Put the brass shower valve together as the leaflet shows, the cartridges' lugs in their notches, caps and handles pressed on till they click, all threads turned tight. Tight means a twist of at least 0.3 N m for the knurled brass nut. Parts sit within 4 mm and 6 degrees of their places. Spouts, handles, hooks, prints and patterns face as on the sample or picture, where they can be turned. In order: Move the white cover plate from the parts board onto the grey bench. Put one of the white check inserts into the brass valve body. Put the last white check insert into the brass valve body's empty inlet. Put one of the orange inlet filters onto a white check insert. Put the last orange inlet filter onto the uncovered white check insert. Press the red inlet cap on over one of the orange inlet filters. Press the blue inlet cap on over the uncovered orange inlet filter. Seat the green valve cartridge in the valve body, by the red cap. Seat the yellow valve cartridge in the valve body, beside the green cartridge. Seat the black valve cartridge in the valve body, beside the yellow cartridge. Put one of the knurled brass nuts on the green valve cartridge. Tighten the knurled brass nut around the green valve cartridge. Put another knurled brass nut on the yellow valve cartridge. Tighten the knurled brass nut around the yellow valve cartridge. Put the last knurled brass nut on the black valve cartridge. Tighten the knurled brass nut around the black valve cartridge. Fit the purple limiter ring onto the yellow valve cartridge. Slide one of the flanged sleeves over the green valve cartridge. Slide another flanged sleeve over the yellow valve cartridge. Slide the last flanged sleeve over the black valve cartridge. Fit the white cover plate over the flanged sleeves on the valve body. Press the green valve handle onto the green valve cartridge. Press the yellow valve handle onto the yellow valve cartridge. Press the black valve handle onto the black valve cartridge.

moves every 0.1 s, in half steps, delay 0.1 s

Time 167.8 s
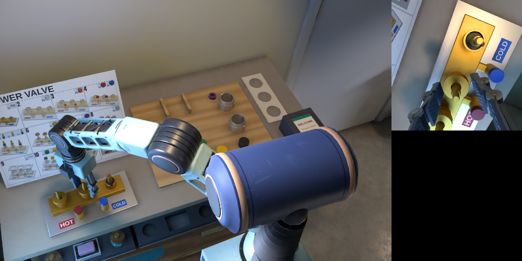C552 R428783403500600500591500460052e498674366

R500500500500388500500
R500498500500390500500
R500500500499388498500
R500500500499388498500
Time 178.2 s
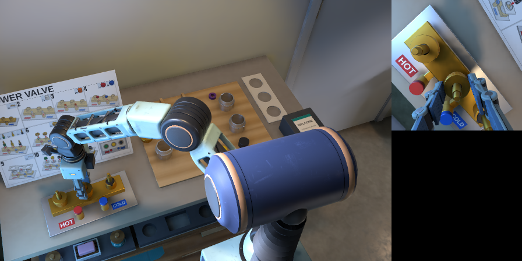C552 R428783403499600500510500600043e504674380

R504500498499602498500
R504500498499602498500
R504500498500602500500
R504500498500602500500
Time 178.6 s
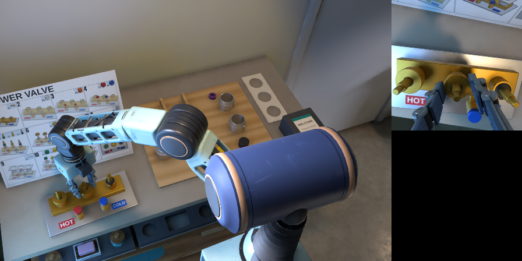C552 R428783404500600501576500565043e501674375

R504500498500602500500
R503500497500602500500
R503500497500604500500
R503500497500602500500
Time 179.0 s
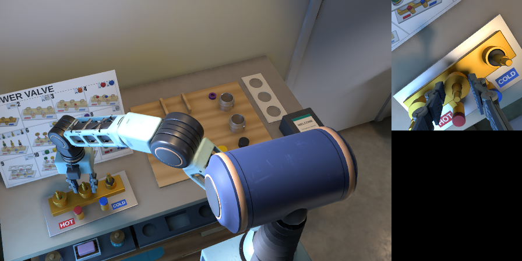C552 R428783404500600501600500494043e499674369

R501500497501602502500
R501500497501602502500
R501500497501604502500
R501500497501602502500
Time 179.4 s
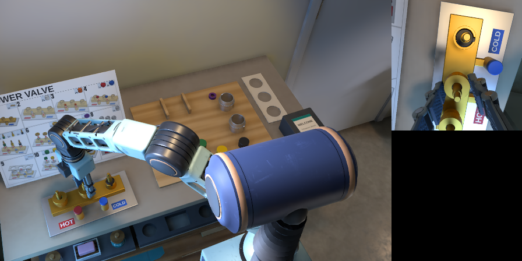C552 R428783403501600500567500426043e497675364

R500500500501594502510
R500500500503560501509
R500500500503522501500
hold
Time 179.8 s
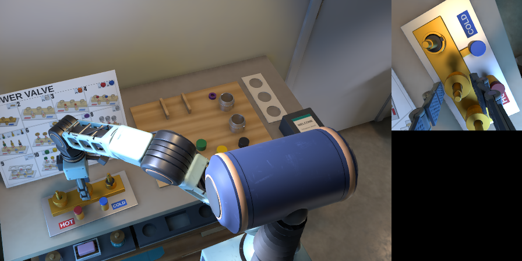C552 R428783403500600500519500402052e495676360

R500500500500492500500
R500500500500456500500
R500500500500418500500
R500500500500402500500
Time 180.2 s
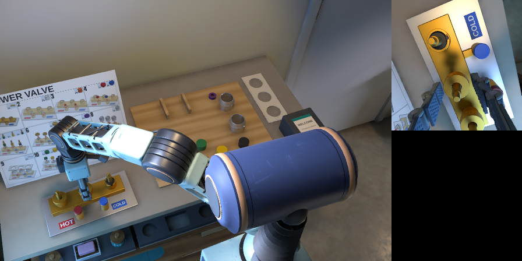C552 R428783403500600501540501408052e495676360

R500500500499398498500
R500500500499396498500
R498500501500398500500
R500500500500398500500
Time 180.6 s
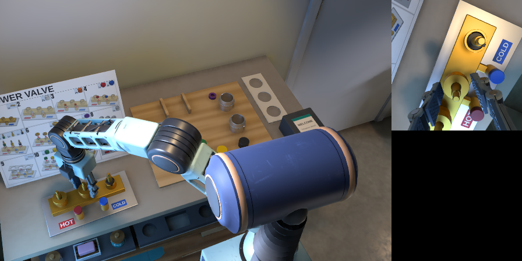C552 R428783403500600501592500461052e498675366

R500500500500396500500
R500500500499398498500
R500500500499398498500
R500500500498400501500
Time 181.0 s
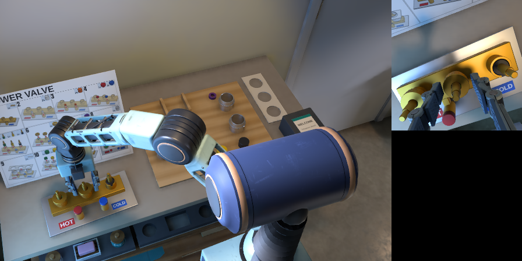C552 R428783403500600501593499537052e500674371

R500500500498398501500
R500500500500398500500e508500519
R499500498500406500500
R500500500500440500500
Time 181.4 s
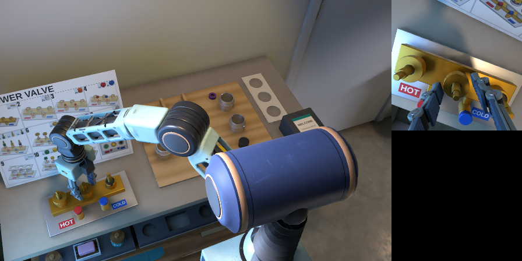C552 R428783403500600501542500591052e502674377

hold
R500500500500498500500
R499500498500500500480
hold
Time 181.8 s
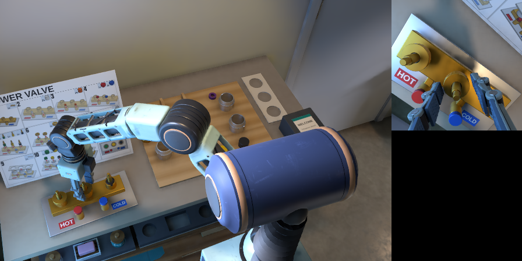C552 R428783403500600500525500597052e503674378

hold
hold
hold
hold
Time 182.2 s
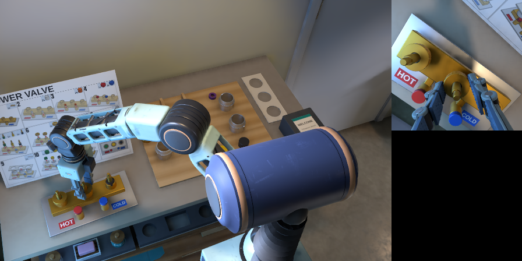C552 R428783403500600501525500597042e503674378

hold
hold
R502500499500546500500
R502500499500592500500
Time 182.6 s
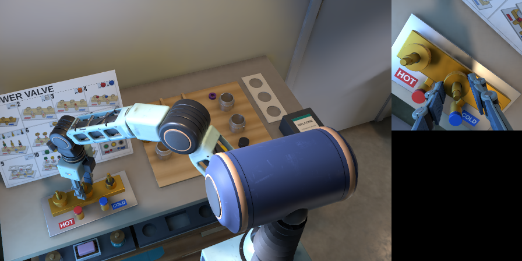C552 R428783403500600501529500596042e503674378

R502500499500608500500
R500500500500608500500
R502500499500608500500
R503500501500610500500
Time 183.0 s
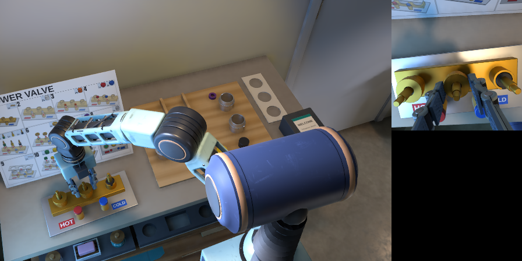C552 R428783403500600501589500545042e501674373

R503500501500608500500
R503500501500610500500
R503500501500612500500
R503500501501610502500
